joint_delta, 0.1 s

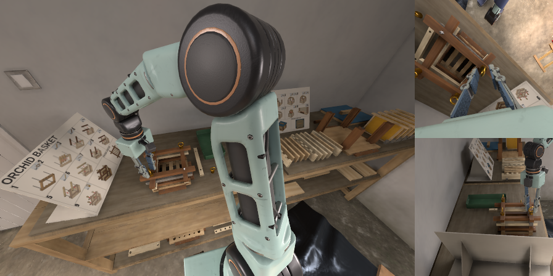R joints -16 18 25 103 -8 61 -15, 397 273 171, 0 0 -100, -85 52 0, 31. Torso joints 303. Base. Camera 3 116 630, 75 -17 -64, -22 -98 0

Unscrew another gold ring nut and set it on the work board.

R500499500501500500503470 B500500500
